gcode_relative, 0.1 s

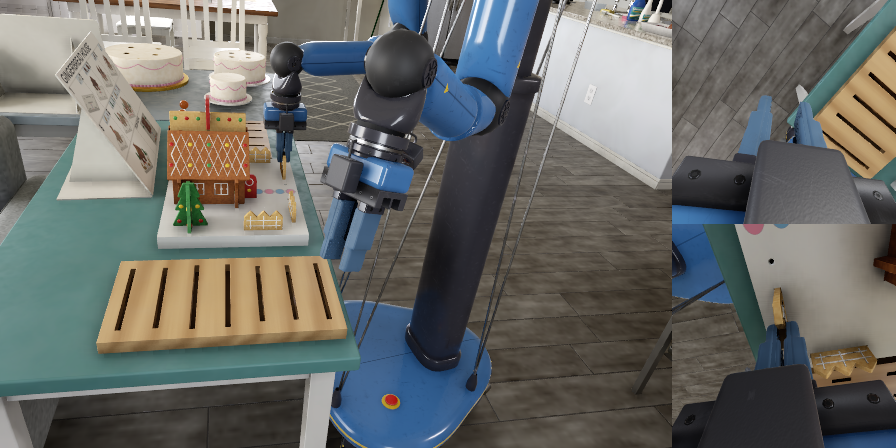R 305 -180 71, 0 0 -100, 98 -18 0, 7. L 413 448 217, 28 19 -94, 31 -94 -10, 26. Base. Camera 625 903 549, -35 -79 -50, -93 35 9

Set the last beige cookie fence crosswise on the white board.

T1 G91 G1 X0.0 Y0.0 Z-2.2 A0.0 B0.0 C0.0 S8.0
